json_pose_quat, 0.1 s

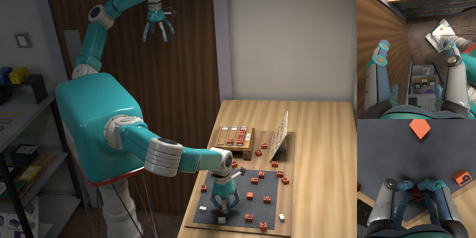R 285 -481 31, 9 2 -100, -60 -79 -7, 27, tips 0 -18 120, 13 0 119, 0 23 123, -23 0 122. L 419 301 419, 0 0 -100, 0 -100 0, 126, tips 0 73 123, 73 0 123, 0 -73 123, -73 0 123. Base. Camera -295 -1533 1092, 33 80 -50, 89 -44 -11
{"right": {"position": [0.285, -0.481, 0.031], "rotation": [0.021, -0.946, 0.320, -0.039], "gripper": 0.027, "thumb": [0.000, -0.018, 0.120], "index": [0.013, 0.000, 0.119], "middle": [0.000, 0.023, 0.123], "ring": [-0.023, 0.000, 0.122]}, "left": {"position": [0.419, 0.301, 0.419], "rotation": [0.000, 1.000, 0.000, -0.001], "gripper": 0.126, "thumb": [0.000, 0.073, 0.123], "index": [0.073, 0.000, 0.123], "middle": [0.000, -0.073, 0.123], "ring": [-0.073, 0.000, 0.123]}, "base": [0.000, 0.000, 0.000]}

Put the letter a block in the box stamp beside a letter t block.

{"right": {"position": [0.285, -0.481, 0.035], "rotation": [0.022, -0.946, 0.320, -0.034], "gripper": 0.011, "thumb": [0.000, -0.017, 0.120], "index": [0.010, 0.000, 0.118], "middle": [0.000, 0.011, 0.118], "ring": [-0.011, 0.000, 0.118]}}
